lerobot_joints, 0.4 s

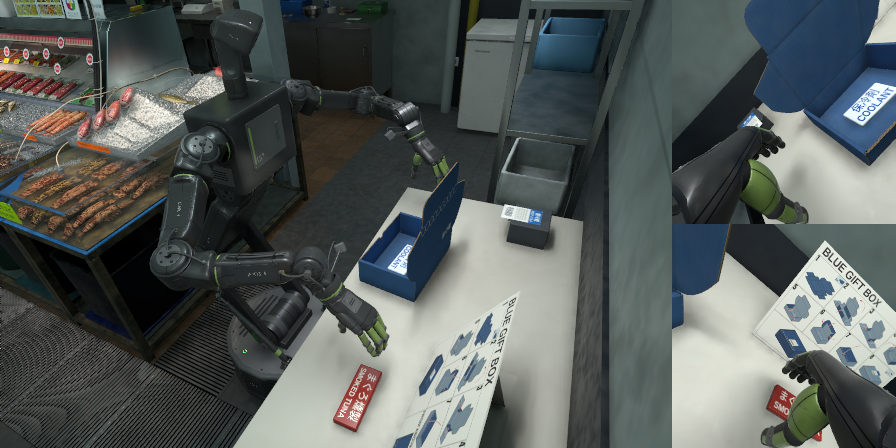R joints 51 57 -54 91 53 -59 30, 566 -345 96, -1 0 -100, 100 3 -1, 80, tips 15 -1 124, 21 94 125, 4 94 125, -12 95 122, -27 94 107. L joints 53 60 -51 109 59 -67 26, 510 265 153, -1 1 -100, -96 30 1, 86, tips 15 4 125, 21 -98 126, 4 -97 125, -13 -98 121, -27 -97 106. Torso joints 438. Base. Camera 849 -871 870, -42 68 -60, 88 48 -7
{"right_j1.pos": 50.9, "right_j2.pos": 57.4, "right_j3.pos": -53.8, "right_j4.pos": 90.9, "right_j5.pos": 53.2, "right_j6.pos": -59.1, "right_j7.pos": 29.5, "right_grip.pos": 84, "right_thumb_x.pos": 14.8, "right_thumb_y.pos": -1.0, "right_thumb_z.pos": 124.4, "right_index_x.pos": 21.0, "right_index_y.pos": 94.1, "right_index_z.pos": 125.4, "right_middle_x.pos": 3.8, "right_middle_y.pos": 94.2, "right_middle_z.pos": 125.3, "right_ring_x.pos": -12.5, "right_ring_y.pos": 94.9, "right_ring_z.pos": 121.9, "right_little_x.pos": -27.2, "right_little_y.pos": 94.4, "right_little_z.pos": 107.2, "left_j1.pos": 52.7, "left_j2.pos": 59.9, "left_j3.pos": -51.2, "left_j4.pos": 109.0, "left_j5.pos": 59.0, "left_j6.pos": -67.3, "left_j7.pos": 26.0, "left_grip.pos": 90, "left_thumb_x.pos": 15.0, "left_thumb_y.pos": 3.8, "left_thumb_z.pos": 124.8, "left_index_x.pos": 21.0, "left_index_y.pos": -97.6, "left_index_z.pos": 125.6, "left_middle_x.pos": 3.9, "left_middle_y.pos": -97.1, "left_middle_z.pos": 124.9, "left_ring_x.pos": -12.6, "left_ring_y.pos": -97.9, "left_ring_z.pos": 121.5, "left_little_x.pos": -27.5, "left_little_y.pos": -96.5, "left_little_z.pos": 106.3, "t1.pos": 438.3, "forward.pos": 0.0, "left.pos": 0.0, "turn_left.pos": 0.0}

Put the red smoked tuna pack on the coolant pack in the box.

{"right_j1.pos": 52.7, "right_j2.pos": 54.7, "right_j3.pos": -51.9, "right_j4.pos": 69.1, "right_j5.pos": 65.0, "right_j6.pos": -51.4, "right_j7.pos": 7.1, "right_grip.pos": 83, "right_thumb_x.pos": 14.9, "right_thumb_y.pos": -1.1, "right_thumb_z.pos": 124.4, "right_index_x.pos": 21.0, "right_index_y.pos": 93.8, "right_index_z.pos": 125.3, "right_middle_x.pos": 3.9, "right_middle_y.pos": 94.4, "right_middle_z.pos": 125.3, "right_ring_x.pos": -12.5, "right_ring_y.pos": 95.3, "right_ring_z.pos": 121.9, "right_little_x.pos": -27.4, "right_little_y.pos": 95.5, "right_little_z.pos": 106.8, "left_j1.pos": 52.7, "left_j2.pos": 59.9, "left_j3.pos": -51.2, "left_j4.pos": 109.0, "left_j5.pos": 59.0, "left_j6.pos": -67.3, "left_j7.pos": 26.0, "left_grip.pos": 90, "left_thumb_x.pos": 15.1, "left_thumb_y.pos": 3.8, "left_thumb_z.pos": 124.8, "left_index_x.pos": 21.0, "left_index_y.pos": -97.6, "left_index_z.pos": 125.6, "left_middle_x.pos": 3.9, "left_middle_y.pos": -97.9, "left_middle_z.pos": 125.3, "left_ring_x.pos": -12.6, "left_ring_y.pos": -98.1, "left_ring_z.pos": 121.4, "left_little_x.pos": -28.2, "left_little_y.pos": -98.3, "left_little_z.pos": 105.8, "t1.pos": 438.3, "forward.pos": 0.0, "left.pos": 0.0, "turn_left.pos": 0.0}
